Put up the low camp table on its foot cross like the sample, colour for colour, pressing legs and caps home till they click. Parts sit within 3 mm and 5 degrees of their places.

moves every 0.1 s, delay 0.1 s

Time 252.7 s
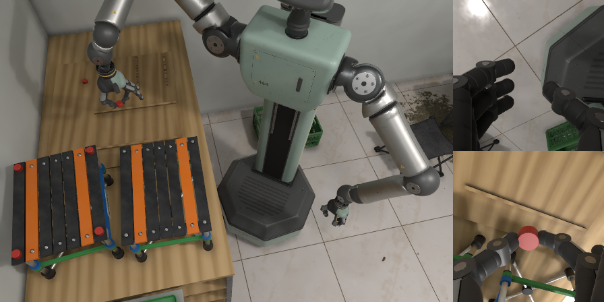C558 R404745453501600499584500554016t500482644i523589640m500516646r477579644e436638512 L620880403500600500410500545030t500525645i523477646m500477646r477477646e649741377

R516484444500511500500e487501462
R516485445499512500500e489502460
R516488444499514500500e489505458
R515490445499514500500e489509457
R512494452499514500500e491510461
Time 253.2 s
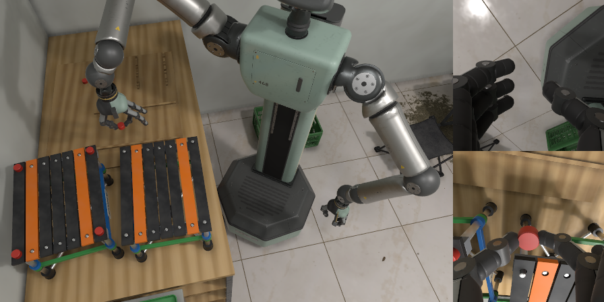C558 R412738423501600500595500532016t500482644i523589640m500516646r477579644e430639490 L620880403500600500410500545030t500525645i523477646m500477646r477477646e649740377

R509497462499513500500e496506466
R506500477499508500500e498505478
R503502487e497506486
R501502495499501500500
hold
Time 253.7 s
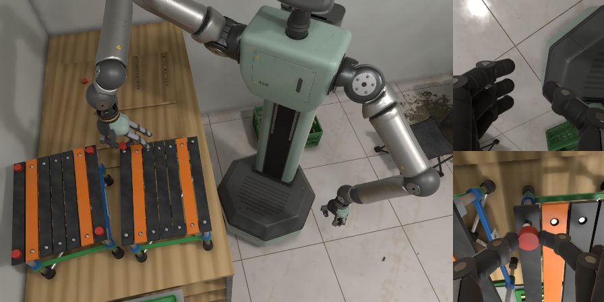C558 R416737408500600500599500516016t500482644i523589640m500516646r477579644e429642479 L620880403500600500410500545030t500525645i523477646m500477646r477477646e649740377

hold
hold
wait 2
R499499502
hold
hold
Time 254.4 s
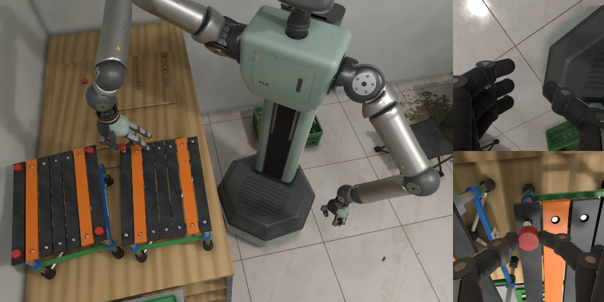C558 R415737408501600499599500516016t500482644i523589640m500516646r477579644e428642479 L620880403500600500410500545030t500525645i523477646m500477646r477477646e649740377

hold
R500505501
R500510501
R500511502
R500508502
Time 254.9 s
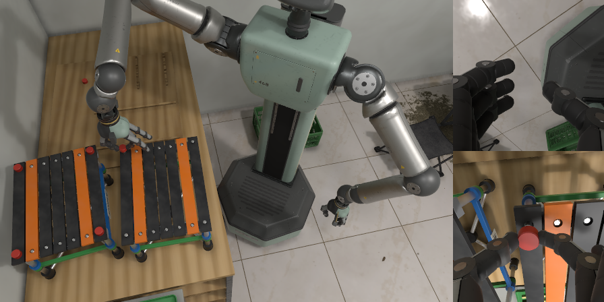C558 R415741408501600499599500516016t500482644i523589640m500516646r477579644e427644479 L620880403500600500410500545030t500525645i523477646m500477646r477477646e649740377

R500506501
R500505501
R501505501
R501506501
R500505501
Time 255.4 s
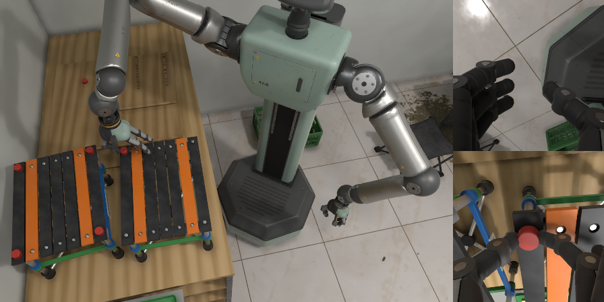C558 R415744408500600499599500516016t500482644i523589640m500516646r477579644e426645478 L620880403500600500410500545030t500525645i523477646m500477646r477477646e649740377

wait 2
R500499501t500515494m500477490
Rt500501500m500499500
R500499501t500499500m500500501
Rm500500499
Rt500499499m500500499
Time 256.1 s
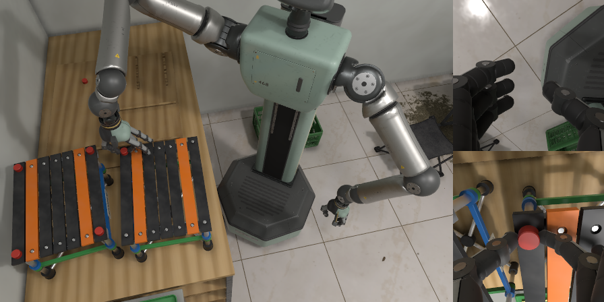C558 R415744408501600499599500516021t500480644i523589640m500518646r477579644e426645478 L620880403500600500410500545030t500525645i523477646m500477646r477477646e649740377

hold
Rt500495500i500501499m500504500r500502499
R501498501t500493500i500507495m500506500r500512494
R501494501t500493501i500510492m500507501r500514492
R501489501t500497501i500508494m500504501r500514492
R500486501i500505496r500513491
